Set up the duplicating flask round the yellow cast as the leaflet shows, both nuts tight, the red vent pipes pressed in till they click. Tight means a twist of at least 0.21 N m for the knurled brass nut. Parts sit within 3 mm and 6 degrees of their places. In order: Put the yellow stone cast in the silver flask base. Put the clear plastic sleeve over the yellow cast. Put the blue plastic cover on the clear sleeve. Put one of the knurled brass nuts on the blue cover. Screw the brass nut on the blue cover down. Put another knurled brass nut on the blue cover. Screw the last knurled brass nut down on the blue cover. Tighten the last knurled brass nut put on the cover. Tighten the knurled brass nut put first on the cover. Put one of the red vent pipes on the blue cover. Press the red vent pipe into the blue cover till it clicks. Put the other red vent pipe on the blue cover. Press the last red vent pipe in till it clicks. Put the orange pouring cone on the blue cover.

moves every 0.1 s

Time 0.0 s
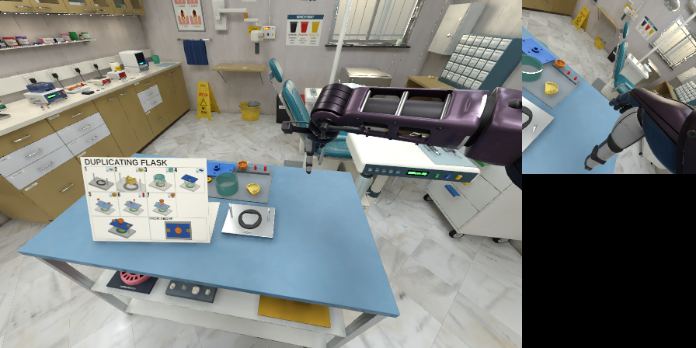C539 R533570358500600500517500598080t513490603i518589604m503590605r489590602l476588586e579520288 E510540

R499499499
E510505
E534517
E568533
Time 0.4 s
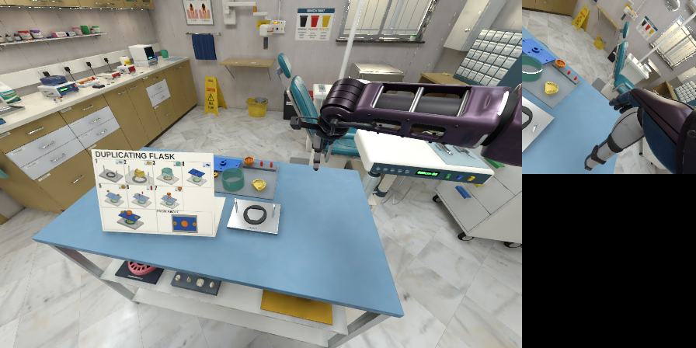C541 R541569356500600500524500597080t513490603i518589604m503590605r489590602l476588586e583519283 E514542

E601550
E624561
E631565
E620559
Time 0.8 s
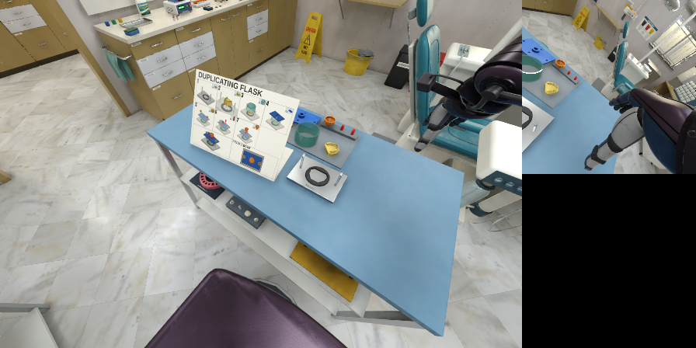C555 R595565326500600500567500574080t513490603i518589604m503590605r489590602l476588586e597515242 E542556

R498500500 E593546
E557528
hold
hold
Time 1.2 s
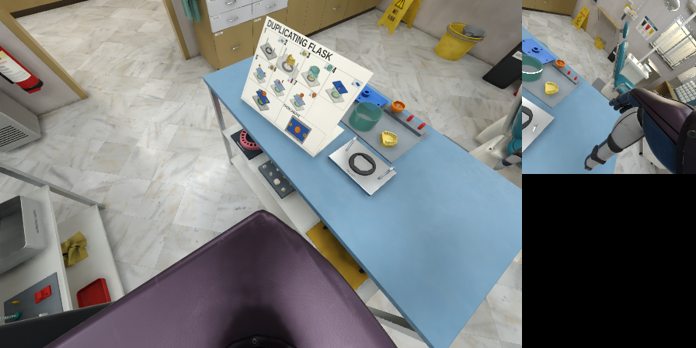C562 R614563302500600500583500555080t513490603i518589604m503590605r489590602l476588586e596514221 E557563

hold
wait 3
E499500
E487497
E465493
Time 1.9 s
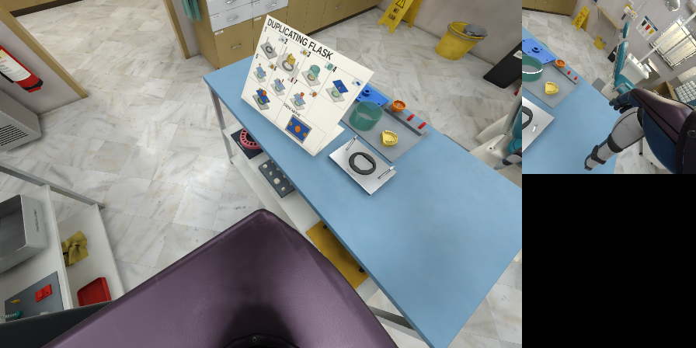C562 R614563303500600500583500556080t513490603i518589604m503590605r489590602l476588586e596514222 E556563

E437488
E408483
E380478
E357473
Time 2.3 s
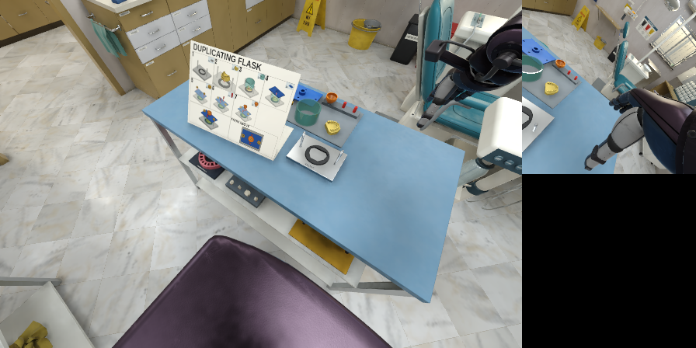C558 R588564334500600500562500579080t513490603i518589604m503590605r489590602l476588586e597515251 E538559

E340469
E328467
E323466
E324467
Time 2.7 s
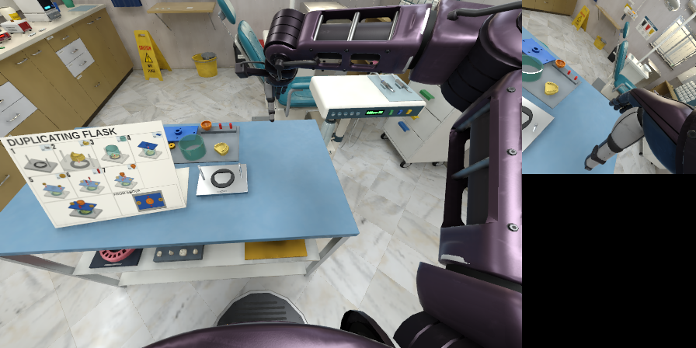C550 R494566365500600500488500599080t513490603i518589604m503590605r489590602l476588586e559517312 E493551

E331468
E344471
E365475
E390479
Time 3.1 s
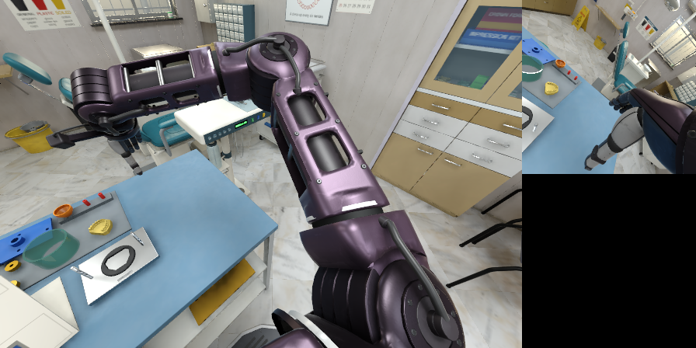C543 R417568333500600500431500572080t513490603i518589604m503590605r489590602l476588586e500519330 E456544

E418484
E449490
hold
hold
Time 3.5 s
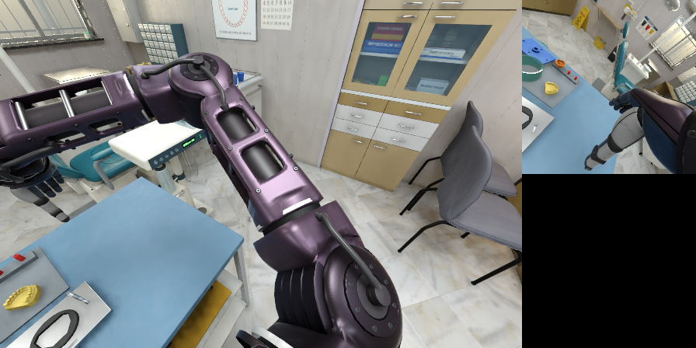C541 R396569311500600500416500555080t513490603i518589604m503590605r489590602l476588586e478520326 E443541

hold
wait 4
R501500498499500500500
R502502497496502500500
R503505495490504501500
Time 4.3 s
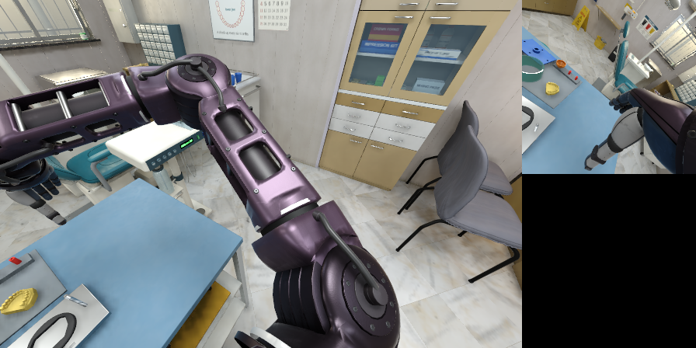C540 R396569310500600498416501555080t513490603i518589604m503590605r489590602l476588586e478520327 E443541

R504508492484506501500e506505506
R506510489477509501500e509507509
R507510486472513501500e511507510
R508509484465517501500e513512513
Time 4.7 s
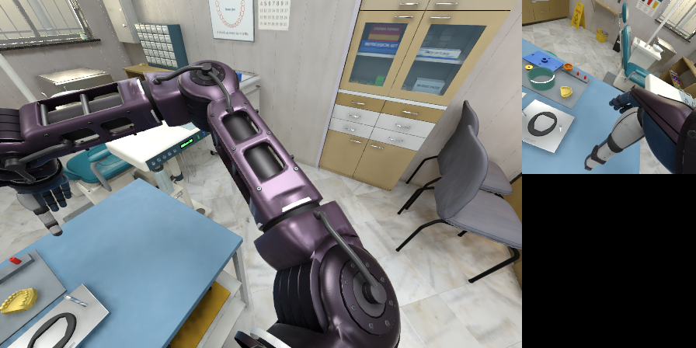C540 R398573306498597474422514561080t513490603i518589604m503590605r489590602l476588586e481523330 E443541

R507506484460520500500e516513514
R506500485453525500500e519517516
R505494489449529499500e523518517
R503488495444534498500e527522518
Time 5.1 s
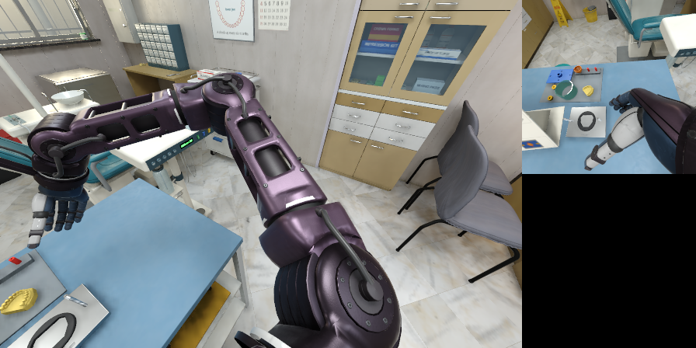C540 R400573299479562424444556561080t513490603i518589604m503590605r489590602l476588586e488528336 E443541

R501483505440538496500e529522517
R499480519437541494500e530521515
R498478534433544492500e534522514
R501482550431547491500e536522512
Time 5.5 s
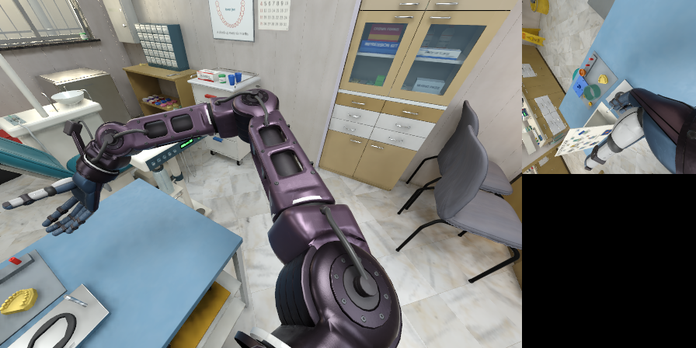C540 R398563305434494425474595515080t513490603i518589604m503590605r489590602l476588586e500537342 E443541

R506489565429548490500e539522510
R513500578427549489500
R523512588426551489500
R537524591425551491500
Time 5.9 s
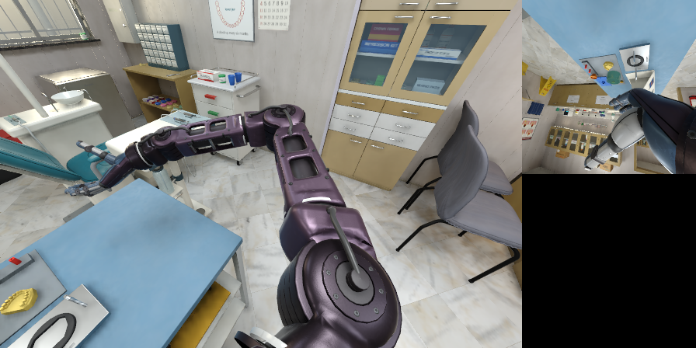C540 R401562338405469507472575440080t513490603i518589604m503590605r489590602l476588586e515545345 E443541

R553532591425552493500
R566538583428550496500
R577542573431550498500e551512490
R584545558435549500500
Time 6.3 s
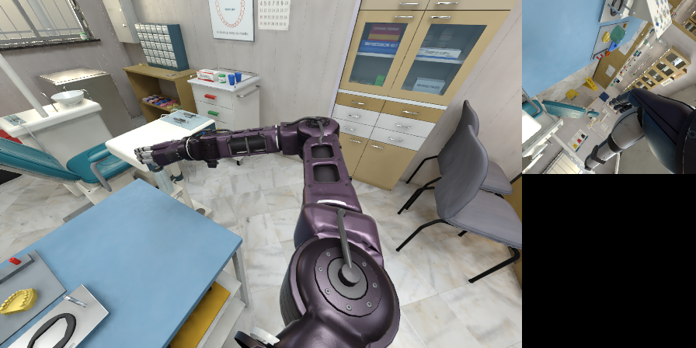C540 R426578374437522574425506434080t513490603i518589604m503590605r489590602l476588586e534551343 E443541

R588545543439548501500
R590536530445547502500
R593526521451545502500e547494478
R590513512457542503500
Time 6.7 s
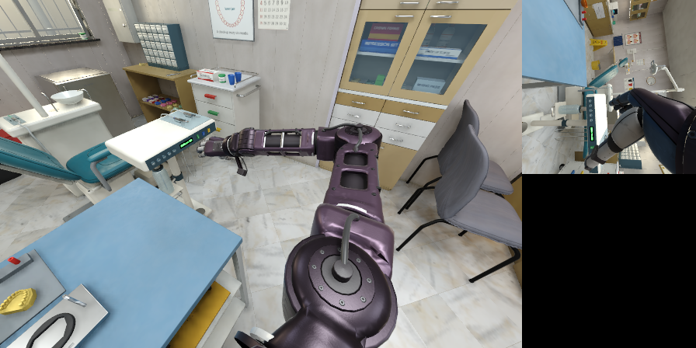C541 R464595388482578560403476502080t513490603i518589604m503590605r489590602l476588586e554552336 E443541

R582503504464538503500
R571496497470533502500
R559490492474529502500
R547486489478524502500
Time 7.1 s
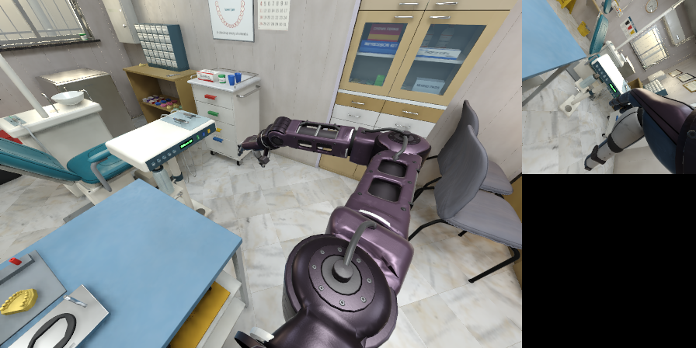C540 R494596387499597524418486555080t513490603i518589604m503590605r489590602l476588586e568550326 E443541

R537485488482520501500
R527486490487515501500e506453488
R518488492491511501500e503450490
R511489493493508500500
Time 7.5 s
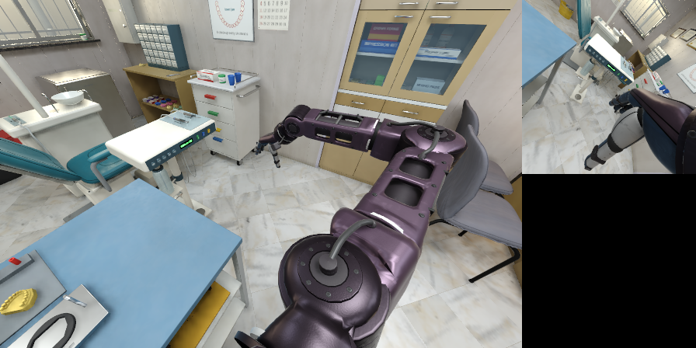C540 R506591383500600504432497574080t513490603i518589604m503590605r489590602l476588586e573541320 E443541

R505491494495505500500
hold
hold
hold
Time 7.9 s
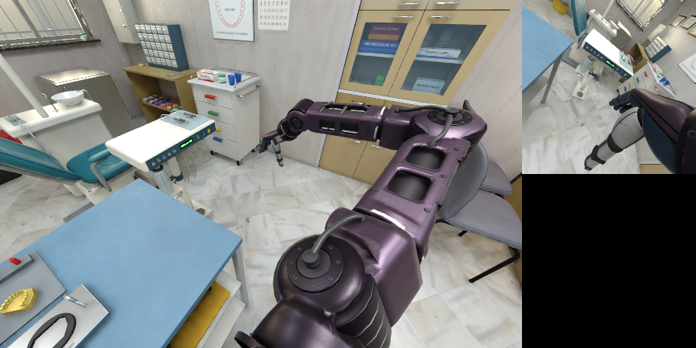C540 R508589381500600500436500577080t513490603i518589604m503590605r489590602l476588586e573536319 E443541

hold
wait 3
R498500499
hold
hold
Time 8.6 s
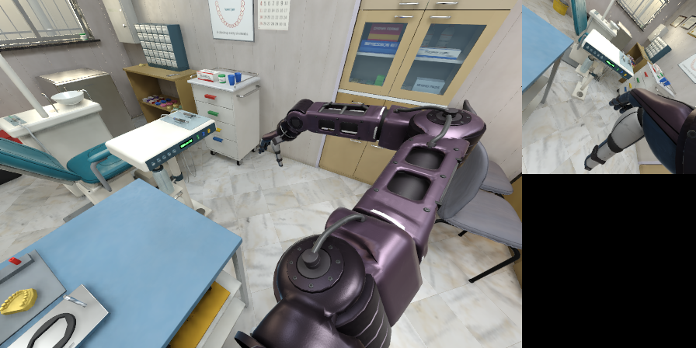C540 R508589381500600500436500577080t513490603i518589604m503590605r489590602l476588586e573536320 E443541

hold
B501501502
B503503508
B506508518
B509513530
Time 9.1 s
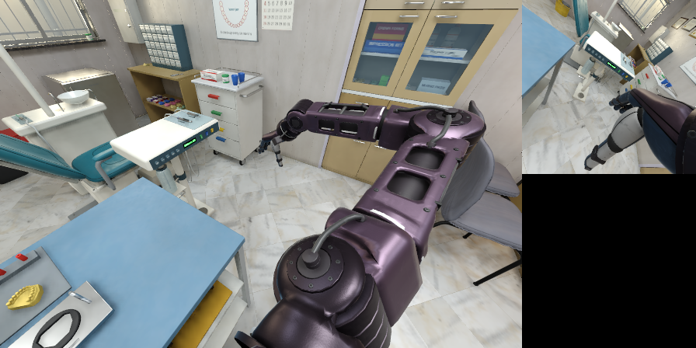C540 R508590381499600500436500577080t513490603i518589604m503590605r489590602l476588586e572536319 E443541

B513519542
B517523553
B519527561
B521531569
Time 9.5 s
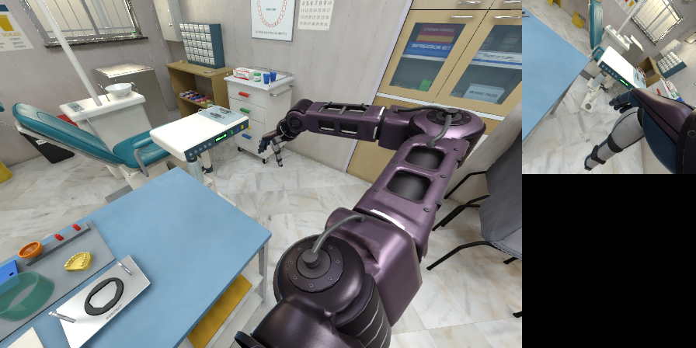C540 R507589381500600500436500577080t513490603i518589604m503590605r489590602l476588586e568536320 E443541

B523534575
B524535578
B524537582
B524537583
